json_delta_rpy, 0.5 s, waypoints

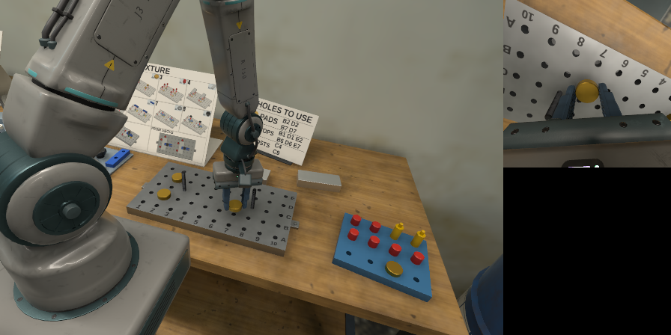R 371 -155 66, 1 0 -100, -49 87 0, 35. Base. Camera -131 -283 552, 80 15 -58, 25 -96 9

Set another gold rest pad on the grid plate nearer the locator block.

{"arm": {"position": {"x": 0.5, "y": 2.4, "z": -8.6}, "rotation": {"roll": -0.1, "pitch": 0.0, "yaw": 0.1}, "grip": 0.22}}
